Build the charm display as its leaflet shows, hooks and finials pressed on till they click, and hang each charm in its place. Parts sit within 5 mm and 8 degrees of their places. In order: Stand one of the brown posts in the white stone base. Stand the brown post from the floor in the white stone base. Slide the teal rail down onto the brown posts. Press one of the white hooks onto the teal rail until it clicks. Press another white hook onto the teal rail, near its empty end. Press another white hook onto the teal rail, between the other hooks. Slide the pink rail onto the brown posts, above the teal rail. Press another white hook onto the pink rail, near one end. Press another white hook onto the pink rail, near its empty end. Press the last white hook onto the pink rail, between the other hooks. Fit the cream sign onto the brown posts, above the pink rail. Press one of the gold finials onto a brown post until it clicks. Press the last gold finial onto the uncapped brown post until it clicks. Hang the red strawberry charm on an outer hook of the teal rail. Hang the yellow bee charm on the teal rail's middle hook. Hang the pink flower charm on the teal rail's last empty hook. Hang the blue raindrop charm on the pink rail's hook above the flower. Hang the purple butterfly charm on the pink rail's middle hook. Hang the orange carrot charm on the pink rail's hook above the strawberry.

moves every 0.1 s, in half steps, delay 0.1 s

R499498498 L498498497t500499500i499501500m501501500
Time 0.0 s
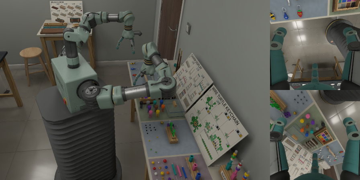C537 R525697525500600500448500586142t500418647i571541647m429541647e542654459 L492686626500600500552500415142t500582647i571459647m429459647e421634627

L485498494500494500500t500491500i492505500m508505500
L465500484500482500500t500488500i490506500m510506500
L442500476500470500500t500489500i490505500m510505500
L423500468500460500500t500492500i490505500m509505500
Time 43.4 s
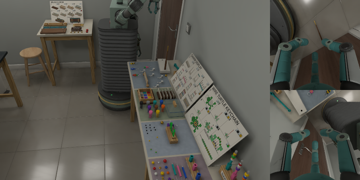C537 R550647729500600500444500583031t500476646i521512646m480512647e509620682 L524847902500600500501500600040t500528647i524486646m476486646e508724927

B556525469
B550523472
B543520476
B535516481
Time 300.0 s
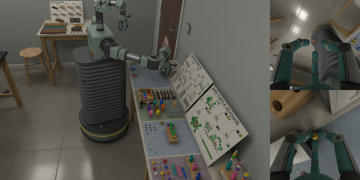C537 R578763654516599502417514447017t500485647i514508648m485509647e538696589 L474708780500600500595500468032t500524646i521488647m479488647e413655814

Rt500524484i470483475m529483477
Rt500525484i469482474m531482475
hold
hold
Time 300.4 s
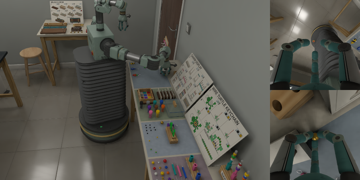C537 R578763653516599502417514447013t500487645i512508646m486508646e538696589 L474708780500600500595500468032t500524646i521488647m479488647e413655814

R497476500
R496458498m531483476
R491446492501496502500
R481446484501492502500
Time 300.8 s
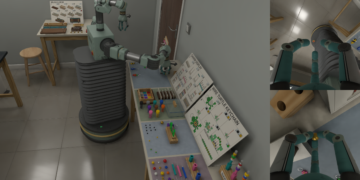C537 R578759653516599502417514447013t500487645i512508646m486508646e538695589 L474708780500600500595500468032t500524646i521488647m479488647e413655814

R470438480501484502500
R457424480498480501500
R448404487498472501500
R442390496498468501500
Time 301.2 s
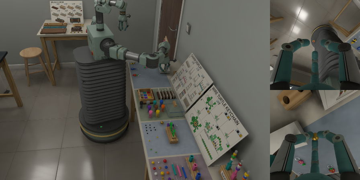C537 R573748650515599503422514439013t500487645i512508646m486508646e536690585 L474708780500600500595500468032t500524646i521488647m479488647e413655814

R439380508500466503500
R442378519500466503500
R446376531500466503500
R450378540498466501500
